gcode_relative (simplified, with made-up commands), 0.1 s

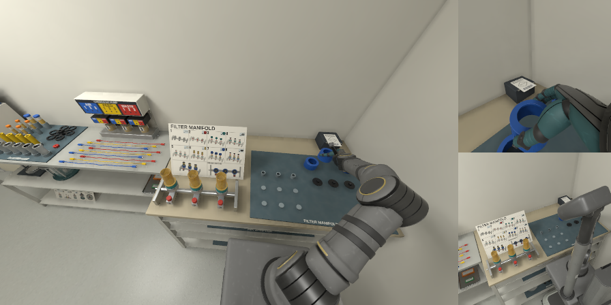R 638 -299 949, 64 30 -71, 43 -90 0, 66, tips 13 0 105, 18 78 106, 3 79 105. Base. Camera 19 166 1551, 68 8 -73, 11 -99 0

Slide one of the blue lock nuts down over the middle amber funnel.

G91 G1 X-6.0 Y21.3 Z6.5 A-0.1 B-0.1 C1.0 S51.3
